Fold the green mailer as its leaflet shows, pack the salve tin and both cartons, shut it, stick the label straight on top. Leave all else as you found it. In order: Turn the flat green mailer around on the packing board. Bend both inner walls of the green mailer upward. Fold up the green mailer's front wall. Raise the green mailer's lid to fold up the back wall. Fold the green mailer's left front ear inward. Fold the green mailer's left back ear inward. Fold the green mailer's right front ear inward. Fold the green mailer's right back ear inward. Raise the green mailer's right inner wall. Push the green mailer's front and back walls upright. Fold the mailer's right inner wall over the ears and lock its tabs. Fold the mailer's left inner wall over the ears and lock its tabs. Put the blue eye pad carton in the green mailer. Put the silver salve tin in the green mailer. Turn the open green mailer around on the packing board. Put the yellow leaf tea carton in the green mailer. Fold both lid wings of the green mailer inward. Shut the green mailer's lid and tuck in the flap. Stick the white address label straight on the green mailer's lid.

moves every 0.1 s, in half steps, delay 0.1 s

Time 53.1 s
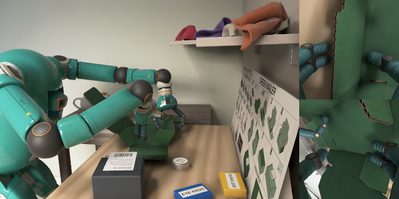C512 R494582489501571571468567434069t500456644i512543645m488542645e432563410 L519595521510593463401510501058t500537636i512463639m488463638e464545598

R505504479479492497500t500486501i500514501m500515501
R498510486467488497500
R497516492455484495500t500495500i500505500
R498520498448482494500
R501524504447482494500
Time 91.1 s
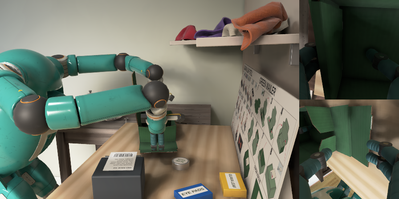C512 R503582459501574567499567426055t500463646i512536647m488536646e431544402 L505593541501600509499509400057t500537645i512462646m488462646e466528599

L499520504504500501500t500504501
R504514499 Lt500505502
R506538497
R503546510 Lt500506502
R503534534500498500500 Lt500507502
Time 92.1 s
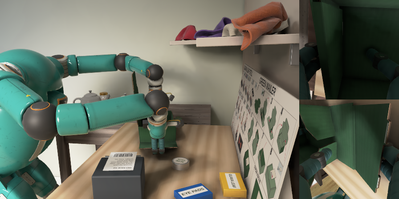C512 R504590470500574567500567426056t500463646i512536647m488536646e434549406 L505593541501600508499508400058t500537645i512462646m488462646e465528600

R503478518i500499500 Lt500509501
R502466512508500501500
R502452514522500501500i500498500m500498500
R502446524534500499500 Lt500510501
R501446536538498500500i500496500m500496500
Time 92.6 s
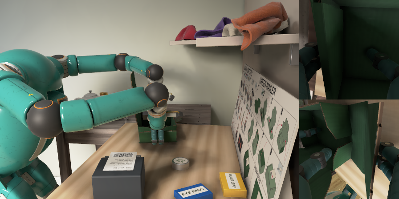C512 R504582478500569572500572431058t500463646i512538647m488538647e435549407 L505593541501600508498508400058t500538645i512462646m488462646e465528600

R503454546536498501500
R504468552536500501500i500496499
R502478552533500501500m500497500 Lt500510501
R501484550522500501500
R503490546i500500501
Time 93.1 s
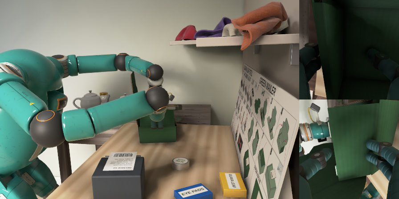C512 R504570491500542591500591458055t500463646i512535646m488536647e436556410 L505593541501600508498508400059t500538645i512462646m488462646e465528600

R502496540504500499500i500501501 Lt500511501
R502496528i500502500
R503494506i500502500m500501500
R503492477498500500500t500509500i500492500m500492500
R503492451496500501500t500512500i500489500m500489500
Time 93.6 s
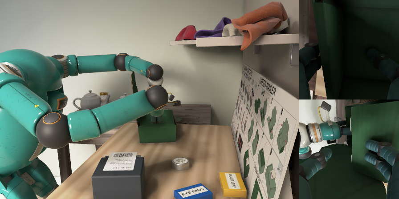C512 R504567499500537593501593463053t500463646i512534646m488533646e438558413 L505593541501600508498508400059t500539645i512462646m488462646e465528600

R503498425492500501500t500511500m500495500
R504504402486500500500i500496500m500495500
R502508391484500500500t500503499m500498500
R501510385484500500500t500507498i500495499m500493499e477464469 Lt500510502
R502520389484500500500t500512496i500491498m500490498
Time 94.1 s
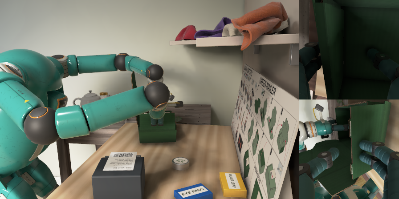C512 R504566481500545589501589455032t500475646i512525646m488525646e433552406 L505593541501600508498508400059t500539645i512462646m488462646e465528600

R503536400484500500500i500491498
R502558435486500502500t500495502i500502501m500503501
R503572481492500501500 Lt500510501
R504574514496500501500
R504562528
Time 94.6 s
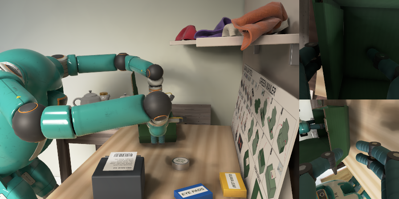C512 R503576457500556583500583444019t500482644i512519645m488518646e430550403 L505593541501600508498508400059t500538646i512462646m488462646e465527600

R504540524
R502518512 Lt500509501
hold
hold
R504504528506500499500
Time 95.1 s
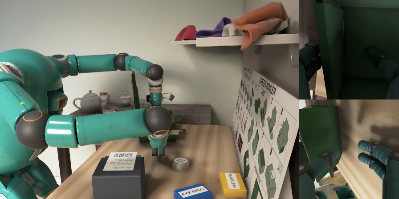C512 R503587461500557582500582443029t500476646i512522646m488522647e430554404 L505593541501600508498508400059t500538646i512462646m488462646e465527600

R504506554512500500500 Lt500509500
R504504566516500502500
R504498566516500500500
R504486566
R502476566
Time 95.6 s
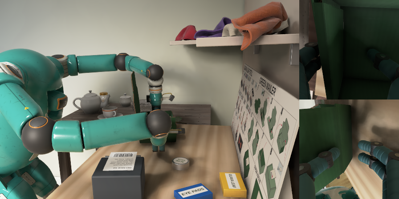C512 R504587475500548588500588452029t500476646i512522646m488522647e431560408 L505593541501600508498508400059t500538645i512462646m488462646e465528600

R502474564
R501478561t500499500 Lt500509502
R503486546488500502500
R501494532474500502500
R500498524462500500500 Lt500509502
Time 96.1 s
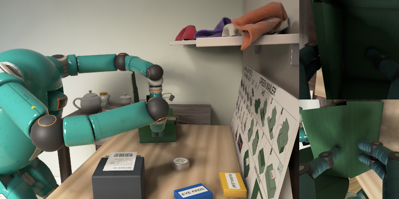C512 R504581490500548588500588452028t500477645i512522646m488522647e436558411 L505593541501600508498508400059t500538645i512462646m488462646e465527600

R499504520452500501500
R499508518446500502500t500498500
R498510516445500500500t500498501
R498512516445500500500
R498514516446500502500
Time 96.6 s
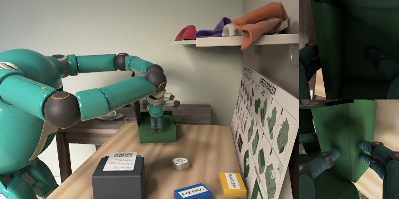C512 R503581494500582558500558418029t500476645i512523646m488523647e445544416 L505593541501600508498508400058t500538645i512462646m488462646e465527599

R498514514446500502500
R498516514446500502500
R500520512450500501500
R499524508458500500500
R499532504472500500500
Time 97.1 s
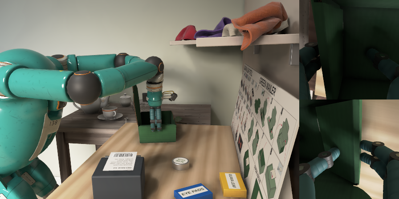C512 R503584496500599513500513401031t500476646i512525647m488525647e455533432 L505593541501600508498508400058t500538645i512462646m488462646e465527600

R500540502484500502500i500497500m500497499
R502546500492500501500
R502544500494500501500i500496500m500496499
R500530498
Rt500506498i500493498m500495499
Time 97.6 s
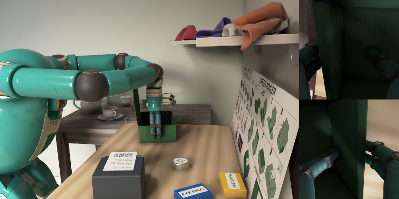C512 R503592497500600497500497400033t500475646i512525647m488525647e458534439 L505593541501600508498508400059t500538645i512462646m488462646e465527600

R501508496t500520493i500485495m500486496
R501506494t500531486i500476491m500477492
R501504494t500530484i500474489m500475490
R501502494t500526487i500474489m500474490 Lt500510501
R501502494t500523488i500475489
